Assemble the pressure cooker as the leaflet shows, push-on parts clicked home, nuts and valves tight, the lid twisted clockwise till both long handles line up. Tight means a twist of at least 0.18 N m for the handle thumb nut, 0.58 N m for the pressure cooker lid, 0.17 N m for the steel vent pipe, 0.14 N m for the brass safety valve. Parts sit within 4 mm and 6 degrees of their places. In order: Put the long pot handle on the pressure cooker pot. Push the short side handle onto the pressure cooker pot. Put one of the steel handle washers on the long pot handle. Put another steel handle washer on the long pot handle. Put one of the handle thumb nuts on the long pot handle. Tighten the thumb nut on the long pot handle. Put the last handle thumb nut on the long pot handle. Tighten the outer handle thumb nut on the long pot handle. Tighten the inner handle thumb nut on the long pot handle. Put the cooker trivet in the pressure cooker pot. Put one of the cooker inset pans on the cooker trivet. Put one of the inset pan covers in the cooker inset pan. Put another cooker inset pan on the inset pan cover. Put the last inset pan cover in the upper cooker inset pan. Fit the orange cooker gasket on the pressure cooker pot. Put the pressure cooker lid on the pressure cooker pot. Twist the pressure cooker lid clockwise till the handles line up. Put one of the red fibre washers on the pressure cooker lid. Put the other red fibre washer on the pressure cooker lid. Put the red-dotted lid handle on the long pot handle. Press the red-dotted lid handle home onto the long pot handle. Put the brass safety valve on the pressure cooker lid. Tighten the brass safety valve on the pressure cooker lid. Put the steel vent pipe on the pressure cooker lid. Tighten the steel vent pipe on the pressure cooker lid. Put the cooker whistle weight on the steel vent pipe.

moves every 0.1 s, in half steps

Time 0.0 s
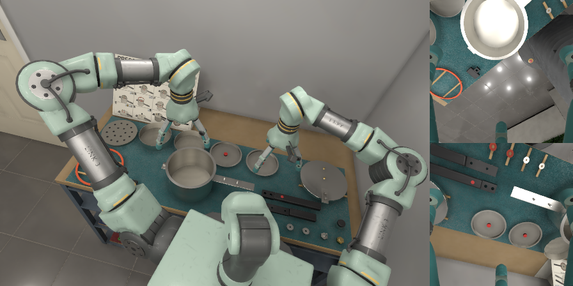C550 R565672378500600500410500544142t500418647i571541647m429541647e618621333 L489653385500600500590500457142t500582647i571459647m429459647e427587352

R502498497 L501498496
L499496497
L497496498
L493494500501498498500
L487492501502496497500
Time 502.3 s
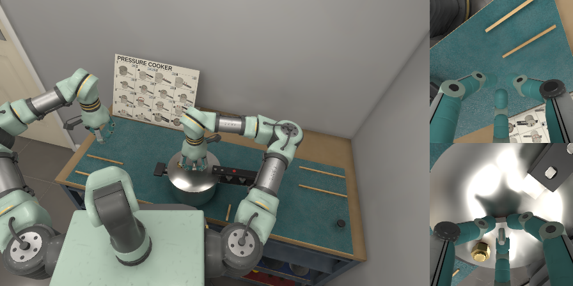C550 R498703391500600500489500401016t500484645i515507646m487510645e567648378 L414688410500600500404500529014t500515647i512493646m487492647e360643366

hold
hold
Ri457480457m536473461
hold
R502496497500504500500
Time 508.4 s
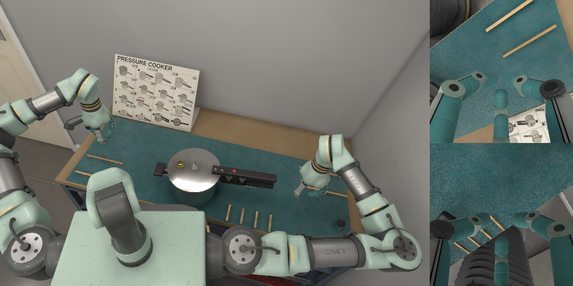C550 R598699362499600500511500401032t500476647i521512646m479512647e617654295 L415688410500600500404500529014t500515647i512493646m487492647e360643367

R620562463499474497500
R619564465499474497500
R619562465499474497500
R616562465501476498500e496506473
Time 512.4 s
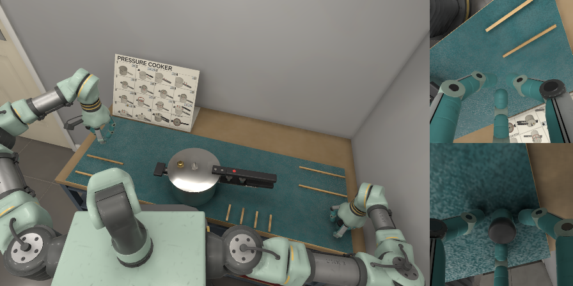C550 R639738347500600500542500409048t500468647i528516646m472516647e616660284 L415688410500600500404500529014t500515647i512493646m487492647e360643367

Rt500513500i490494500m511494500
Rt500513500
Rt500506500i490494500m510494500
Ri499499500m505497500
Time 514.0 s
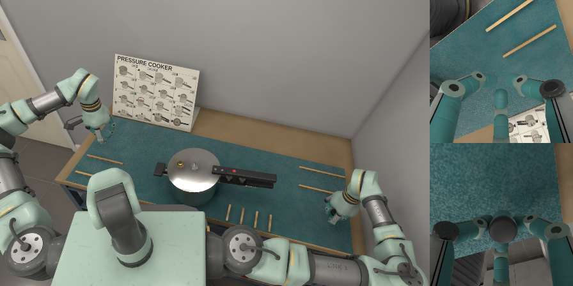C550 R625721352500600500542500409015t500482646i516513646m493504641e616658282 L414688410500600500404500529014t500515647i512493646m487492647e360643366

R385410533e506488541
R385410533500498500500i475475479
R386410531
R384412532
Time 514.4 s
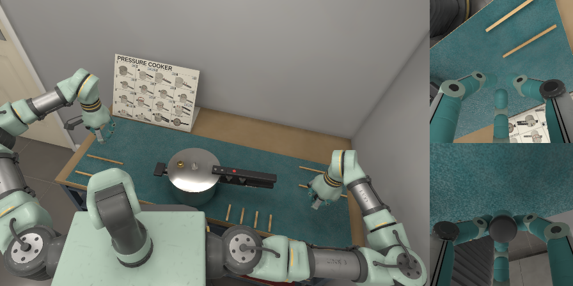C550 R605706358501600500542500409015t500482646i517512646m493504641e617656289 L415688410500600500404500529014t500515647i512493646m487492647e360643367

R378418533
R374428535499500502500t500525485i475475478m515492489
R369444536
R366458537
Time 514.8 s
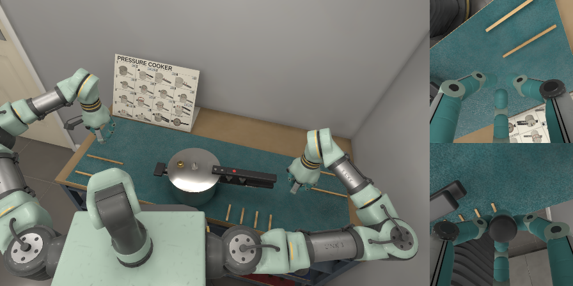C550 R583693365500600500542500409015t500482646i517512646m494504641e617651306 L415688410500600500404500529014t500515647i512493646m487492647e361643367

R360472538t500524486i476474478m515493490e473460625
R360478538e461458631
R358480538e451460636
R358480538501498503500m513493491e440472638
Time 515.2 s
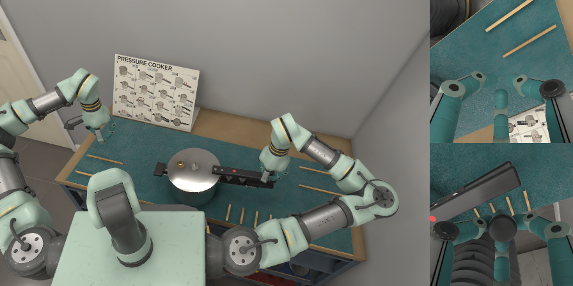C550 R558689372501600500542499409015t500482646i518511646m494504641e611644329 L415688410500600500404500529014t500515647i512493646m487492647e361643367

R358480538
R360480538
R359480539
R359480539i475474478m512493493
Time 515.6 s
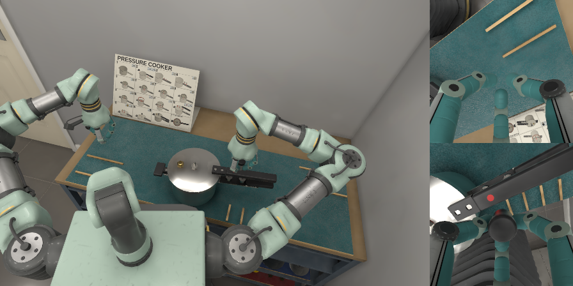C550 R533686380500600500543500410015t500482646i518511646m494504641e596640353 L414688410500600500404500529014t500515647i512493646m487492647e360643366

R358482538
R361482536
R373486534500498500500
R390492529
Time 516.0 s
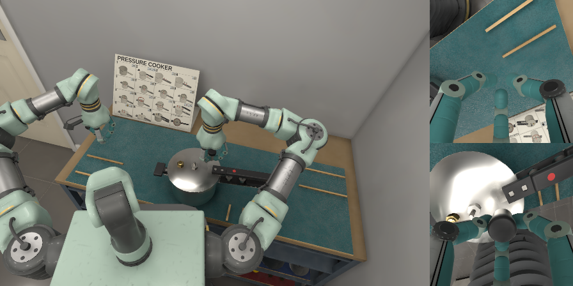C550 R509683387500600499543499410015t500482646i518510646m494504642e575637372 L414688410500600500404500529014t500515647i512493646m487492647e360643366

R423506520t501525485m511494492
R457516509
R486516503
Rt501525485m510494493
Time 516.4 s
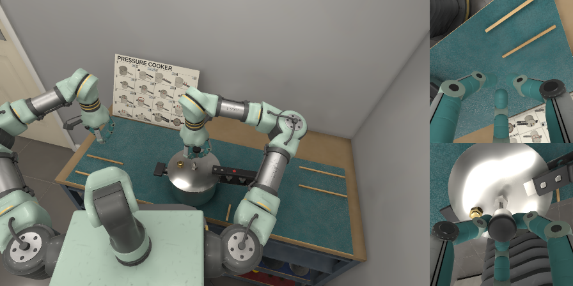C550 R498685390500600499544499410015t500482646i519510646m495504641e566637377 L414688410500600500404500529014t500515647i512493646m487492647e360643366

hold
R502498497502500501500
Rt501525485i474474477m509494494
hold
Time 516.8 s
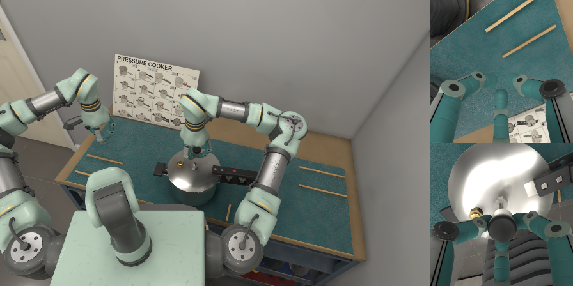C550 R498686390500600500544500410015t500482646i519510646m494504641e566638377 L414688410500600500404500529014t500515647i512493646m487492647e360643366

R501496498
hold
Rt501525485m508494495
R504498498
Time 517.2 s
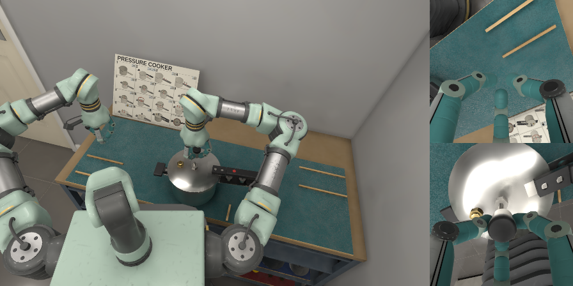C550 R498685391500600500544500410015t500482646i518510646m494504642e566638377 L414688410500600500404500529014t500515647i512493646m487492647e360643366

hold
hold
hold
R498496496
R498494496t501525485m507495495
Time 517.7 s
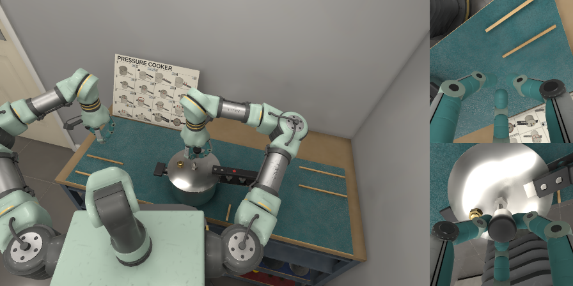C550 R498686391500600500544500410015t500482646i518510646m494504642e566638377 L414688410500600500404500529014t500515647i512493646m487492647e360643366

hold
Rt501525485
R501496496t501525485
Rt501525485m506495496
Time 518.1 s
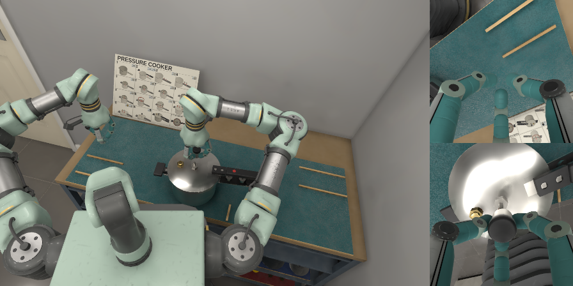C550 R498685390500600500544500410015t500482646i518511646m494504642e566638377 L414688410500600500404500529014t500515647i512493646m487492647e360643366

Rt501525485
Rt501525485i474473476
R501498498t501525485
Rt501525485
R501500498t502525485
Rt502525485
Rt502525485m505495497
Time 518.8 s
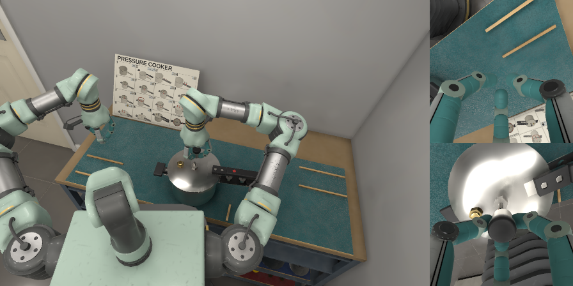C550 R498685390500600500544500410015t500482646i518510646m494504642e566638377 L414688410500600500404500529014t500515647i512493646m487492647e360643366

Rt502525485
Rt502525485
Rt502525485
R499504497t502525485
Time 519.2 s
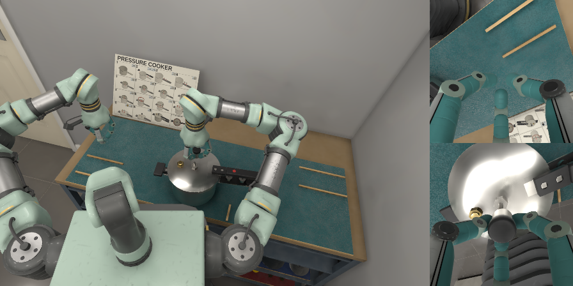C550 R498685390500600500544500410016t500482646i518510646m493504642e566638377 L414688410500600500404500529014t500515647i512493646m487492647e360643366

R498514496499502504500t502525485
R496526495501502506500t502525485
R496532495500500507500t502525485
R499530494t502525485m505495497
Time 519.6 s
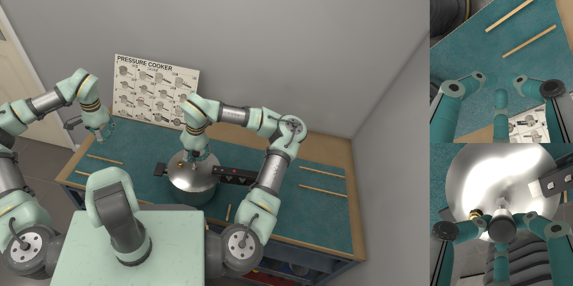C550 R497690390497600500544501410016t500482646i518510646m493504642e567642378 L414688410500600500404500529014t500515647i512493646m487492647e360643366

R501524496t502525485
R499516497t502525485
R499512497t502525485
R499510497t502525485i474474477
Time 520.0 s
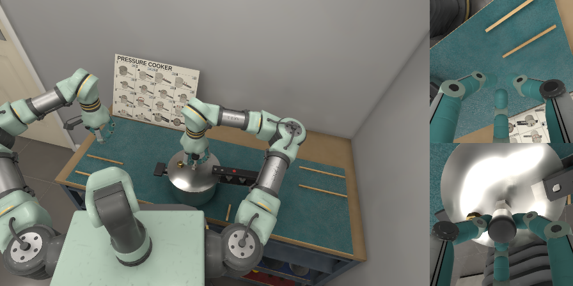C550 R497694390496600500544501410016t500482646i518510646m493504642e567645378 L414688410500600500404500529014t500515647i512493646m487492647e360643366

Rt502525485m504495497
Rt502525485
Rt502525485
R501496498t502525485
Rt502525485m504496497
Rt502525485
R501498498t502525485
R501504498t502525485
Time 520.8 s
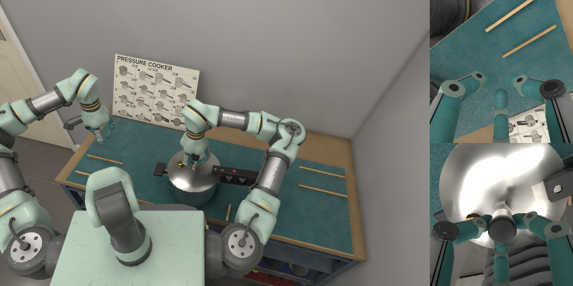C550 R497695390496600500544501410016t500482646i518511646m493504642e568645378 L414688410500600500404500529014t500515647i512493646m487492647e360643366

R501514498t502525485
R502520497t502525485
R502522497t502525485
R501522498t502525485
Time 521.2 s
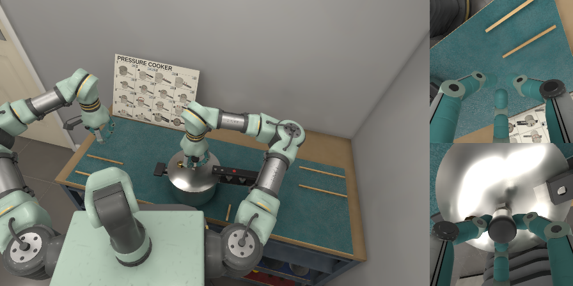C550 R497697390496600500544501410016t500482646i518511646m493504642e568647378 L414688410500600500404500529014t500515647i512493646m487492647e360643366

R503522499t502525485
Rt502525485
Rt502525486i475473477
R504498498t502525485
